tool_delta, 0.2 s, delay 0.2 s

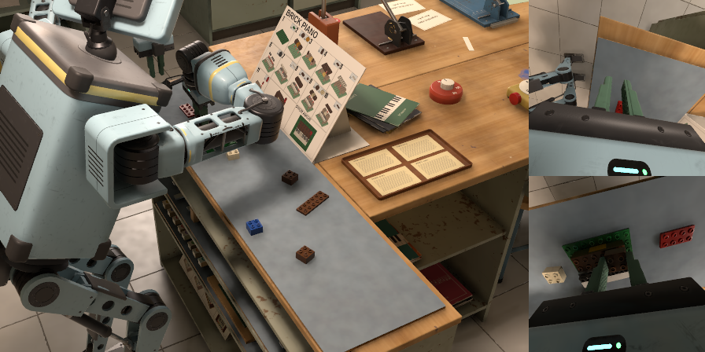R -181 1125 1655, 4 99 12, -49 -8 87, 30. L -330 1098 1859, 0 100 0, 87 0 49, 18. Base. Camera 1993, 0 63 78, 100 0 0

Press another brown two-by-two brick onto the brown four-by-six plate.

R498503504508507500470 L500500500500500500500
